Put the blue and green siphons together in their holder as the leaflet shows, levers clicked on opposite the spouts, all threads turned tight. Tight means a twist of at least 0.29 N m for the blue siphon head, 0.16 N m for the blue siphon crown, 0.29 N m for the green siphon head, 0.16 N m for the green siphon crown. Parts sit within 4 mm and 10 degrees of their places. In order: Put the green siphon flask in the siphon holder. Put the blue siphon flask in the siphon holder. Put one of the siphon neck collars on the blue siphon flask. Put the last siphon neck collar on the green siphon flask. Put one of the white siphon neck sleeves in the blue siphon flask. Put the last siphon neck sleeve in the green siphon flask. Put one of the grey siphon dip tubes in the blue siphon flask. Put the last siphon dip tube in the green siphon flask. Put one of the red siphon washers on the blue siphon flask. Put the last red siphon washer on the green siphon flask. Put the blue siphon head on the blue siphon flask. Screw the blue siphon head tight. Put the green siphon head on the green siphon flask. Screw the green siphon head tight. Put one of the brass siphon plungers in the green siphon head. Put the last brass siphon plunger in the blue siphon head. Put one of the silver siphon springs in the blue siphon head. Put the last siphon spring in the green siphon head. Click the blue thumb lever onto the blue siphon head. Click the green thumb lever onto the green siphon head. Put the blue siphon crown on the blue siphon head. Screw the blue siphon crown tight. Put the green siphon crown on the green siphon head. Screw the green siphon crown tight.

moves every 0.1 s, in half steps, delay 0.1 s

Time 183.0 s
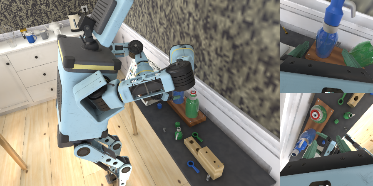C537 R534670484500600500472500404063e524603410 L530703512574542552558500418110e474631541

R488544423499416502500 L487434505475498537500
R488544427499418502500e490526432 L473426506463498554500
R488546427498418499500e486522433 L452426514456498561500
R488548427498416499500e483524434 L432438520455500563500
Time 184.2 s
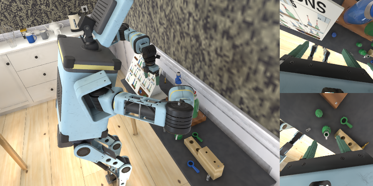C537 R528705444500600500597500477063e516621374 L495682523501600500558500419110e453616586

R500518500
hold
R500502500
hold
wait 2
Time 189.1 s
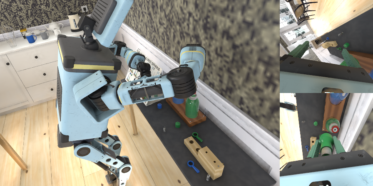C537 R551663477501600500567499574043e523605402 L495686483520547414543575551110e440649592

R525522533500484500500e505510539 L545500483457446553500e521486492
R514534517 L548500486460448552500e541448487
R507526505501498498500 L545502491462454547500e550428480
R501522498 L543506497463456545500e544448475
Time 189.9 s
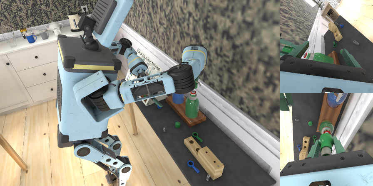C537 R555670483501600500559499580043e525608412 L516689480560521423453587488110e451643585

R500498500 L559530515445446546500
L558536517441444544500e489576465
L557540520438442541500e485582454
L555540520437442534500e479586447
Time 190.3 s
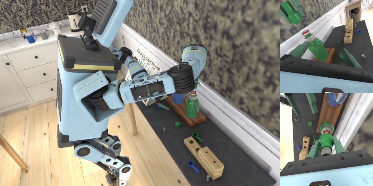C537 R555669483501600500559499580043e525608412 L529696483581517444444552435110e449658579

L549540517441444524500e479586438
L543534512449450517500
L533524506458462510500
L524514500472472505500
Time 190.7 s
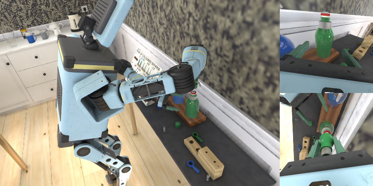C537 R555670483501600500559499580043e525608412 L539704487595515472470509405110e446675566

L513506499487484501500
L503502499496496498500
hold
hold
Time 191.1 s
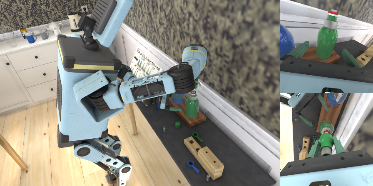C537 R555669483501600500559499580043e525608412 L541706487597514479479500402110e444681559

L501498498500500500500
hold
hold
R499502502
R499510502 L510500498
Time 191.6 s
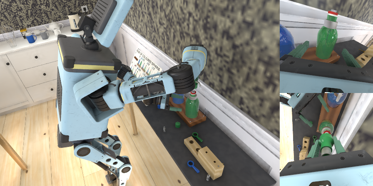C537 R555669483501600500559499580043e525608412 L541706487597514479479500402110e444681559

R499522502 L522502494
R500536500 L537502490
R502544501 L549504489e527488468
R500538500500498500500 L551504488e529486465
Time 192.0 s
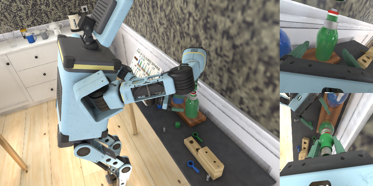C537 R555674484501600500559499580043e525610412 L546706486597514479479500402110e446680556

R500528500 L548506490e525490463
R500522500 L545506491e521492463
R500520500 L542506490e521490463
R500516500 L532504492
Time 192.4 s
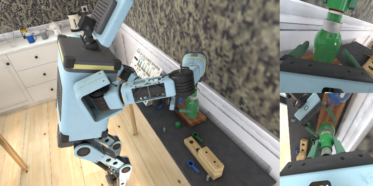C537 R555681484501600500559499581043e526614413 L556707483597513479479500402110e452678548

R500512500 L522504494
R499508502
hold
hold
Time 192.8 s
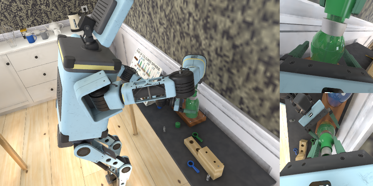C537 R555684484501600500559499581043e526615413 L562708482597513479479500402110e454677543

R498504499 L502502501500500500460
L502500501500500500460
L500500500500500500460
L500500500500500500460
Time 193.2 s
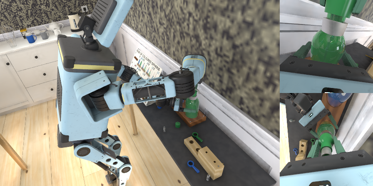C537 R555684484501600500559499581043e526615413 L562708482597514479479500402087e454677543

L500500500500500500490
L500500500500500500490
L500500500500500500490
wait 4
R497504501500526500500
R497504501500554500500
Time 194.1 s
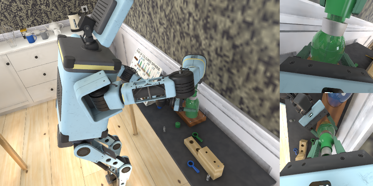C537 R555684484501600500560499580043e526615413 L562708482597513479479500402083e454677543

R497504501500582500500e499490506
R497504501500602500500
R497504501500610500500
R499504502500612500500e499494506
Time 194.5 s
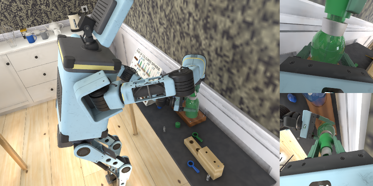C537 R555684484501600500596499528043e526613414 L562708482597513479479500402083e454677543

R499504502500612500500
R499504502500612500500
R499504502500612500500e499492506
R499504502500614500500
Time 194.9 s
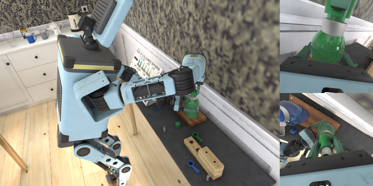C537 R555684484500600499586500448043e526613415 L562708482597514479479500402083e454677543

R499504502500612500500e499488508
R501504503500610500500
R501504503500612500500
R501504503500614500500e498490505
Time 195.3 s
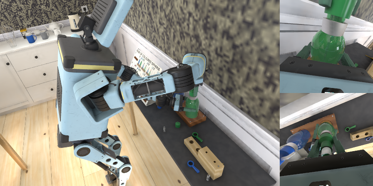C537 R555684484499600499520499402043e525610416 L562708482597514479479500402083e454677543

R502504501500614500500
R502504501500612500500
R500504500500612500500e499490506
R500504500500612500500
